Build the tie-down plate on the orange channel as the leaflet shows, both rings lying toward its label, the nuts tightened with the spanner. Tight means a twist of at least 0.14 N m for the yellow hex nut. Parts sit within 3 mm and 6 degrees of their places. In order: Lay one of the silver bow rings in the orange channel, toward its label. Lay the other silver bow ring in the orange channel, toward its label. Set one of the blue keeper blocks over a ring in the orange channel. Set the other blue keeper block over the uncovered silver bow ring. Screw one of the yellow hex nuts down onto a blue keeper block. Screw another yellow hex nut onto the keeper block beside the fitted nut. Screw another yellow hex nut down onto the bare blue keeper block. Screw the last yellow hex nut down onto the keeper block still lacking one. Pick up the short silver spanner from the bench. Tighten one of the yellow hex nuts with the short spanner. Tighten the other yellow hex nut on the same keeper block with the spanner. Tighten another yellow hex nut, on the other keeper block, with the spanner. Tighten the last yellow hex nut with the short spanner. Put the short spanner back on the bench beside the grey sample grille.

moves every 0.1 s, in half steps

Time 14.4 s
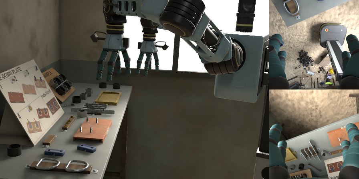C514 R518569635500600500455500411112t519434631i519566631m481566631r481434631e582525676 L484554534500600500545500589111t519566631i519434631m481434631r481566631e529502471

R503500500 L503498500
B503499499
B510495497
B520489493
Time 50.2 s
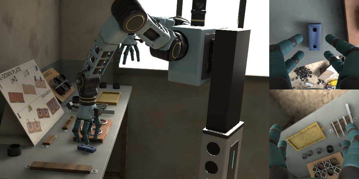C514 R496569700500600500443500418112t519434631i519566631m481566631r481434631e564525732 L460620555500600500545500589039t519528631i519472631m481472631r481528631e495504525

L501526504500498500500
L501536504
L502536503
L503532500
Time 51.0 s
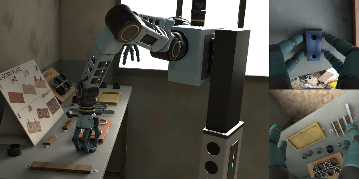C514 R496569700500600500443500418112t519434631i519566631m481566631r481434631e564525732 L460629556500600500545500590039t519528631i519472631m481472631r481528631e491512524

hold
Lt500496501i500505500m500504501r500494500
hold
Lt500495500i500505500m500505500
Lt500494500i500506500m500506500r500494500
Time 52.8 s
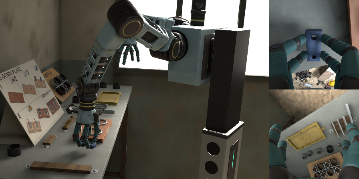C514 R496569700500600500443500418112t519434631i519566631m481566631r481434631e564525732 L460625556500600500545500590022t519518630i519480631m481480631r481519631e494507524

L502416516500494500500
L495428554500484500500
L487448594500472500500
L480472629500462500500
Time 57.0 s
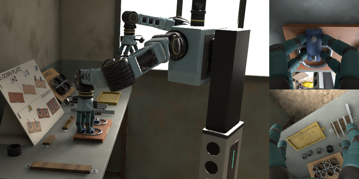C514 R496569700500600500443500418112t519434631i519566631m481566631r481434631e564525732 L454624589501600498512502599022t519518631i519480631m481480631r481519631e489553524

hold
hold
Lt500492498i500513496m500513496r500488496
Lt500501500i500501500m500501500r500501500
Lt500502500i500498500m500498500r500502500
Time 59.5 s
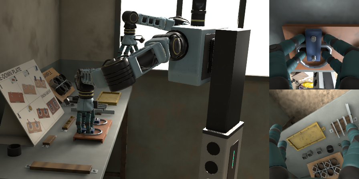C514 R496569700500600500443500418112t519434631i519566631m481566631r481434631e564525732 L454624589501600498512502599032t519524631i519476631m481475630r481523631e489553524

L502456499
L503430500t500500499m500499500r500502500
L507414502t500501500m500502500r500500499e479388498
L514402509m500502500r500499500e474348512
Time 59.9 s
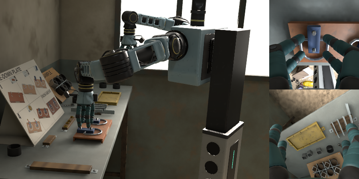C514 R496569700500600500443500418112t519434631i519566631m481566631r481434631e564525732 L454615589500600498512502599031t519523631i519476631m481473631r481525631e486543523

L521394512500498500500t500501500e488346514
L529394519503500500500t500501500
L531400519
L528418514
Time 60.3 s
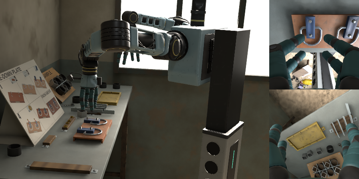C514 R496569700500600500443500418112t519434631i519566631m481566631r481434631e564525732 L458599592499600498512502599033t519525631i519475631m481475631r481525631e486521525

L523440511502500499500
L515464507
hold
hold
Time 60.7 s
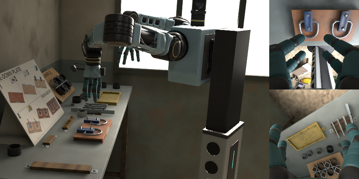C514 R496569700500600500443500418112t519434631i519566631m481566631r481434631e564525732 L460591594500600499512501599033t519525631i519475631m481475631r481525631e487518525

hold
hold
B500500502
B502501510
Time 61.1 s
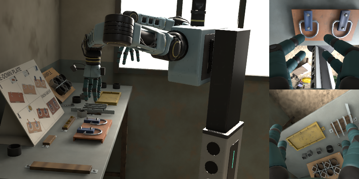C514 R495569699500600500443500418112t519434631i519566631m481566631r481434631e564525732 L460591593500600499511501599033t519525631i519475631m481475631r481525631e487518524

B504503520
B506505531
B508506541
B510507551
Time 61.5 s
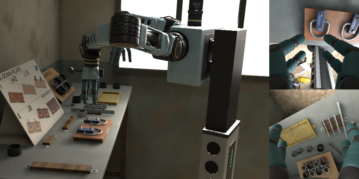C514 R484569690500600500452500412112t519434631i519566631m481566631r481434631e551525730 L459591581500600499501501600033t519525631i519475631m481475631r481525631e492518517

B512509559
B513510566
B513511572
B514511576
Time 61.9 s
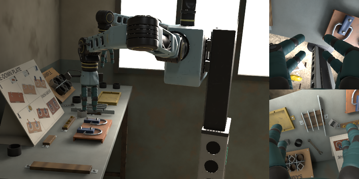C514 R463569669500600500471500404112t519434631i519566631m481566631r481434631e523525722 L461591558500600499481501598033t519525631i519475631m481475631r481525631e506518502

B515512579
B515512581
B515512581
B515512579
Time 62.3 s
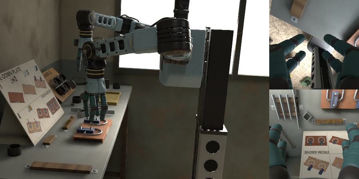C514 R445569639500600500494500400112t519434631i519566631m481566631r481434631e491525705 L470591530500600499458501591033t519525631i519475631m481475631r481525631e527518487

B515512576
B514511572
B512509566
B511508558
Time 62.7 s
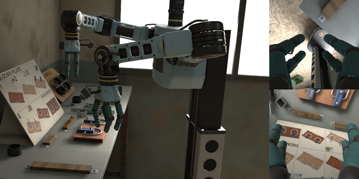C514 R436569610500600500515500401112t519434631i519566631m481566631r481434631e466525684 L482591509501600500440501580033t519525631i519475631m481475631r481525631e548518478

B510507550
B508506541
B506505531
B504503520
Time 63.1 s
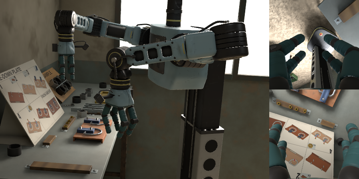C514 R433569595500600500525500403112t519434631i519566631m481566631r481434631e453525669 L490591499501600500432501574033t519525631i519475631m481475631r481525631e560518475

B502501510
hold
hold
hold
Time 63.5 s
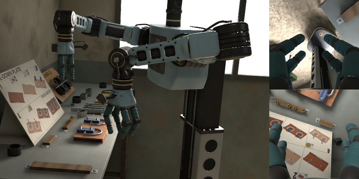C514 R433569593500600500527500404112t519434631i519566631m481566631r481434631e452525667 L492591498501600499431501572033t519525631i519475631m481475631r481525631e562518475

hold
hold
hold
hold
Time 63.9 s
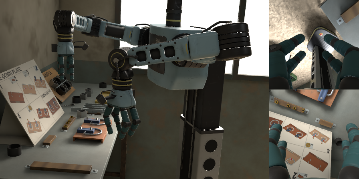C514 R433569593500600500527500404112t519434631i519566631m481566631r481434631e452525667 L492591498501600499431501572033t519525631i519475631m481475631r481525631e562518475

hold
hold
hold
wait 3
R504526512500506500500t500503500i500497500m500497500r500503500
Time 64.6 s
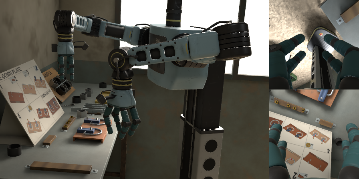C514 R433569593500600500527500404112t519434631i519566631m481566631r481434631e452525667 L492591498501600499431501572033t519525631i519475631m481475631r481525631e562518475

R505556521500512500500t500512500i500488500m500488500r500512500
R506598532500522500500
R506626542500528500500t500511500i500489500m500489500r500511500
R508646548500532500500t500511499i500490499m500490499r500510499e510556545
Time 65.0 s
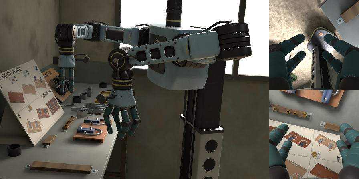C514 R434585598500600501515501401090t519447631i519553632m481553631r481447632e452531671 L492591498501600499431501572033t519525631i519475631m481475631r481525631e562518475

R509652550498534501500t500511497i500489499m500489499r500511499
R510646545498528501500t500511491i500489494m500489494r500511494
R509634536498522501500t500517483i500487487m500487487r500513487
R507616522500514500500t500515484i500484483m500484483r500516483
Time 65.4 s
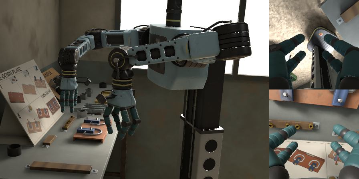C514 R435609605500600500499500400057t519466619i519539624m481539624r481461624e454541678 L492591498501600499431501572033t519525631i519475631m481475631r481525631e562518475

R504600512t500512488i500486485m500486485r500514485
R502578506t500509493i500490489m500490489r500510489
R502560503t500508496i500492493m500492493r500508493
R501536502t500502498i500492496m500492496r500508496
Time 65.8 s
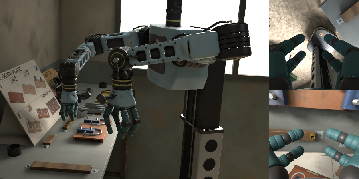C514 R435623606500600501497501400031t519478610i519525611m481525611r481475611e455547677 L492591498501600499431501572033t519525631i519475631m481475631r481525631e562518475

R501516502498500501500t500504499i500498498m500498498r500502498
Ri500498499m500498499r500502499
Rt500502499i500498498m500498498r500502498
Rt500502498i500494497m500494497r500506497
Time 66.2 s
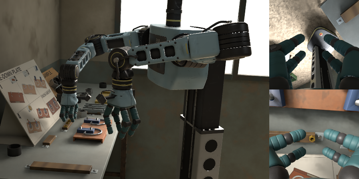C514 R435624606500600500497500400026t519480609i519522609m481522609r481478609e455548677 L492591498501600499431501572033t519525631i519475631m481475631r481525631e562518475

Rt500501499i500499499m500499499r500501499
Rt500502499i500497499m500497499r500503499
Rt500499501i500501501m500501501r500499501
R504498502t500500501i500498500m500498500r500502500
Rt500499501i500500501m500500501r500500501
Ri500500501m500500501r500500501
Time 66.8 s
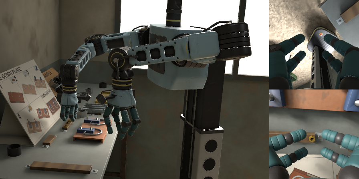C514 R435624606500600500497500400022t519481609i519519608m481519608r481481608e455548677 L492591498501600499431501572033t519525631i519475631m481475631r481525631e562518475

hold
hold
R502516506e500500500
R504532509500498500500
R504542509
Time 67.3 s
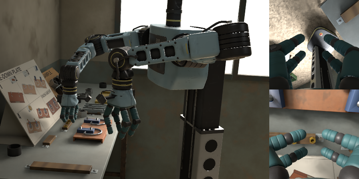C514 R435626606500600500497500400023t519481609i519520609m481520609r481480609e455548677 L492591498501600499431501572033t519525631i519475631m481475631r481525631e562518475

R503540508
R502528503
R502514503
hold
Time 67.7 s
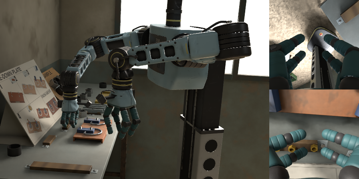C514 R435631607500600500497500400023t519481609i519520609m481520609r481480609e455551676 L492591498501600499431501572033t519525631i519475631m481475631r481525631e562518475

hold
hold
Rt500505500i500495500m500495500r500505500
hold
Ri500495500m500495500r500505500
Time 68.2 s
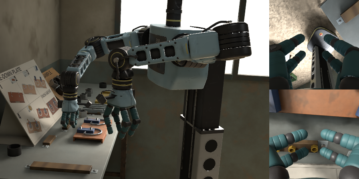C514 R435631607500600500497500400016t519484609i519517609m481517609r481483609e456551676 L492591498501600499431501572033t519525631i519475631m481475631r481525631e562518475

Rt500505500i500495500m500495500r500505500
Rt500505500i500495500m500495500r500505500
Rt500505500i500495500m500495500r500505500
Rt500505500i500495500m500495500r500505500
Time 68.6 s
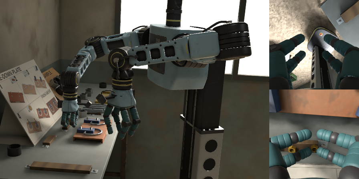C514 R435631607500600500497500400005t519490609i519511609m481511609r481489609e456551676 L492591498501600499431501572033t519525631i519475631m481475631r481525631e562518475

Rt500505500i500495500m500495500r500505500
Rt500505500i500495500m500501500r500499500
Rt500501500i500499500m500499500r500501500
Rt500500499i500498498m500497498r500503498
Rt500501499m500496499r500504499
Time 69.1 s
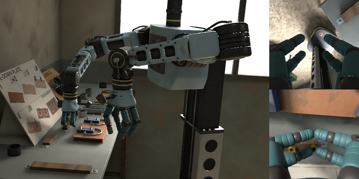C514 R435631607500600500497500400000t519494609i519507608m481510609r481490609e456551676 L492591498501600499431501572033t519525631i519475631m481475631r481525631e562518475

Rr500504498
Ri500498499m500496498
Rm500496498r500504498
hold
R501500502t500501499
R501492502
R501480502
R501456502
R503434500500496500500
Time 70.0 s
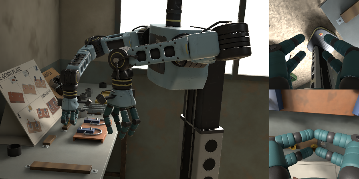C514 R435628607500600500498500400000t519494609i519507609m481509610r481490610e456550677 L492591498501600499431501572033t519525631i519475631m481475631r481525631e562518475

R508420497500484500500
R514418492500464500500
R522440486500436500500e494468499
R529466482500410500500
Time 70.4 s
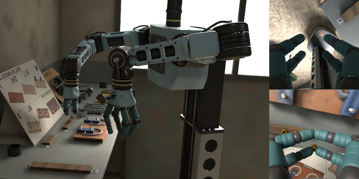C514 R437617606500600500510500400000t519494609i519507609m481509610r481490610e455544679 L492591498501600499431501572033t519525631i519475631m481475631r481525631e562518475

R533488478502394499500
R535496477502388499500
R538500477502386499500
R538500477500386500500e492490479
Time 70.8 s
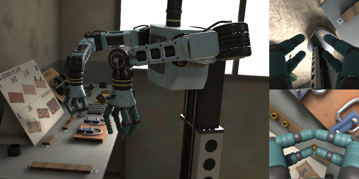C514 R442614602500600500570500428000t519494609i519507609m481509610r481490610e454543676 L492591498501600499431501572033t519525631i519475631m481475631r481525631e562518475

R538500477500386500500
R537498476500386500500
R537498476500386500500
R537500476500386500500
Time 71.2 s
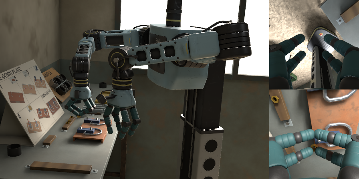C514 R448614597500600500599500486000t519494609i519507609m481509610r481490610e453542672 L492591498501600499431501572033t519525631i519475631m481475631r481525631e562518475

R537500476500386500500
R537500476500388500500
R533506478500398500500e494496475
R530514483500414500500e495498476
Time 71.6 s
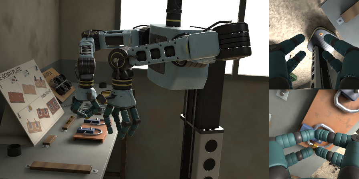C514 R454615593499600501588500548000t519494609i519507609m481509610r481490610e451542667 L492591498501600499431501572033t519525631i519475631m481475631r481525631e562518475

R520528490499442498500e497504482
R510534497
R504528502
R501516502498498501500
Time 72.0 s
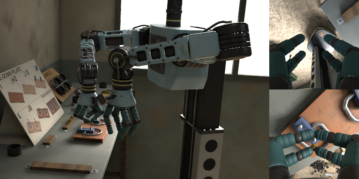C514 R456619591500600500573500569000t519494609i519507609m481509610r481490610e451543665 L492591498501600499431501572033t519525631i519475631m481475631r481525631e562518475

hold
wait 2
R502498503500500500500
hold
hold
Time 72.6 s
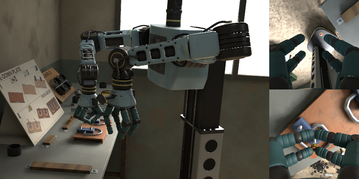C514 R457620591500600500572500569000t519494609i519507609m481509610r481490610e451543665 L492591498501600499431501572033t519525631i519475631m481475631r481525631e562518475

R501500502
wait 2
R501504502
R501512502
R503518500
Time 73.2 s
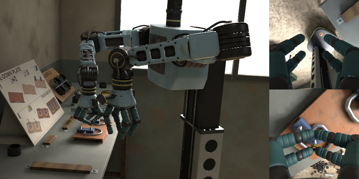C514 R456621591500600500572500569000t519494609i519507609m481509610r481490610e451543664 L492591498501600499431501572033t519525631i519475631m481475631r481525631e562518475

R504518502
R502514503
R501512502i500499499
R501508502
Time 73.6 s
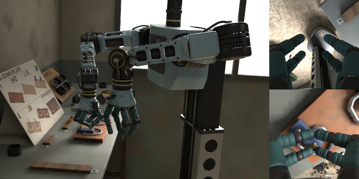C514 R457624591500600500572500569000t519494609i519507609m481509610r481491610e451545664 L492591498501600499431501572033t519525631i519475631m481475631r481525631e562518475

hold
R501502502
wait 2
R508500507500550500500i500498499
R514500509500598500500
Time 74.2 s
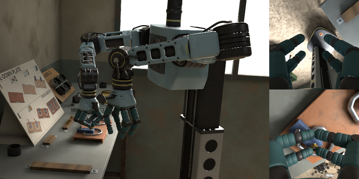C514 R457624591500600500576500565000t519494609i519507609m481510610r481491610e451545664 L492591498501600499431501572033t519525631i519475631m481475631r481525631e562518475

R520500510500636500500
R525500507500650500500e505520506
R526500501500654500500
R525500497500656500500
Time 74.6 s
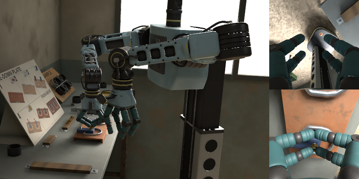C514 R460624593499600500599501490000t519494609i519507609m481510610r481491610e452549666 L492591498501600499431501572033t519525631i519475631m481475631r481525631e562518475

R521500492499654498500
R521500487499654498500
R515500484499654498500e506528488
R511500482499654498500e507528485
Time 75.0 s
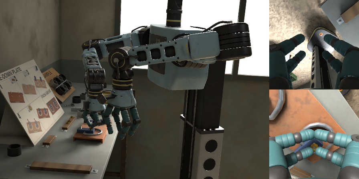C514 R464624590500600500555500416000t519494609i519507609m481510610r481491610e453554665 L492591498501600499431501572033t519525631i519475631m481475631r481525631e562518475

R507502480500654500500e506528481
R502502479500654500500e509532481
R497500480500654500500e510532483
R491500482499654498500e511532487
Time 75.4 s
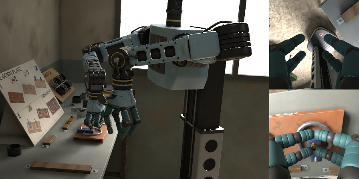C514 R464624587500600501470500405000t519494609i519507609m481510610r481491610e455559662 L492591498501600499431501572033t519525631i519475631m481475631r481525631e562518475

R488500484499654498500e512532489
R483500487498656501500e511530492
R481500491498654501500e512530493
R479502495500654503500e513528498
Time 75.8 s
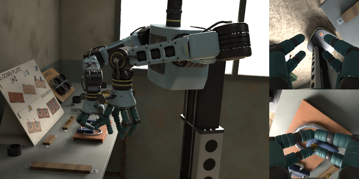C514 R462624584500600500407501464000t519494609i519507609m481510610r481490610e456564660 L492591498501600499431501572033t519525631i519475631m481475631r481525631e562518475

R478502501498654501500e514528502
R478502507500654500500
R479500513500654500500
R483500515501646502500
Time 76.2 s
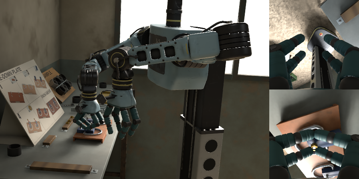C514 R458624584501600500408501539000t519494609i519507609m481510610r481490610e459569661 L492591498501600499431501572033t519525631i519475631m481475631r481525631e562518475

R489500513500606503500
hold
R498500504
hold
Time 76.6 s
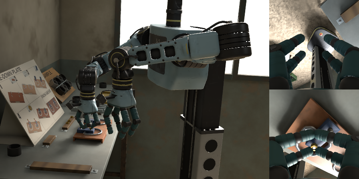C514 R456624585500600500444500583000t519494609i519507609m481510610r481490610e461572662 L492591498501600499431501572033t519525631i519475631m481475631r481525631e562518475

hold
R501500502500500500500
hold
R501500502500496500500t500499500i500499499m500497498r500503498
R500500500500486500500t500496500i500503500m500500498r500500499
R505500496500456500500t500493500i500506500m500503499r500496499e491486494
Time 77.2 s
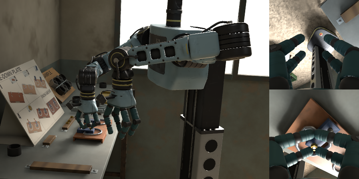C514 R456624585500600500442500582000t519493609i519507608m481510610r481490610e461572662 L492591498501600499431501572033t519525631i519475631m481475631r481525631e562518475

R511500492500412500500t500493500i500507500m500505499r500495499
R517498490500374500500
R522498493499354498500r500498500
R525498497499346498500m500501500e484468495
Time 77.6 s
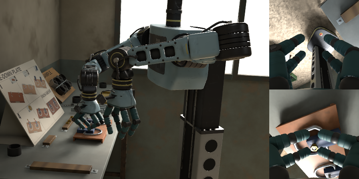C514 R458624584500600500406500534012t519486609i519514609m481514609r481486609e459568660 L492591498501600499431501572033t519525631i519475631m481475631r481525631e562518475

R526498501499344498500e483466497
R525498507500344500500e484466502
R522498513500346500500e486470505
R520498517500346500500e487470509
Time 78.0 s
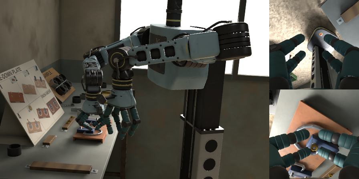C514 R462624584500600500415500448013t519486609i519514609m481514609r481486609e456563660 L492591498501600499431501572033t519525631i519475631m481475631r481525631e562518475

R517500523499346498500e489470513
R512500523499344498500e491470514
R507500527502344499500e490468517
R502498526500344500500e491466514
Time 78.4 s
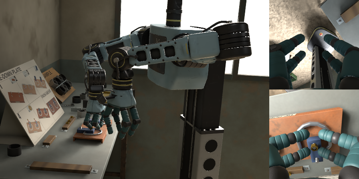C514 R465624587500600500487500401013t519486609i519514609m481514609r481486609e454558663 L492591498501600499431501572033t519525631i519475631m481475631r481525631e562518475

R496498525500344500500
R491498524500344500500
R487500522500344500500
R483500517500344500500
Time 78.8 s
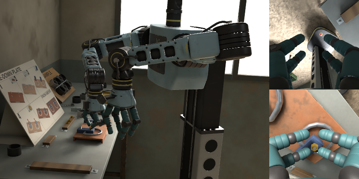C514 R463624591500600499561500421013t519486609i519514609m481514609r481486609e453553666 L492591498501600499431501572033t519525631i519475631m481475631r481525631e562518475

R479500513500344500500
R479500508501344502500e493472498
R475500503501346502500e492470493
R481500501501372502500e494478492
